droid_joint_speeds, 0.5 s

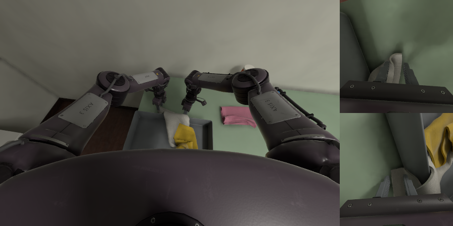R joints 75 9 -124 48 -62 35 69, 478 -105 33, -38 18 -91, -82 38 42, 32. L joints 74 -4 -124 35 -63 18 22, 550 73 28, -10 4 -99, 90 -42 -11, 34. Torso joints 829. Base. Head 0 62. Camera 122 0 740, 46 0 -89, 0 -100 0

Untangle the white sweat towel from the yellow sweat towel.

[-0.04, -0.02, -0.01, -0.03, 0.02, -0.01, 0.00, 0.71, -0.05, -0.05, -0.04, -0.11, 0.02, 0.04, -0.03, 0.69, 0.000, 0.000, 0.000, 0.000, 0.00, 0.00]
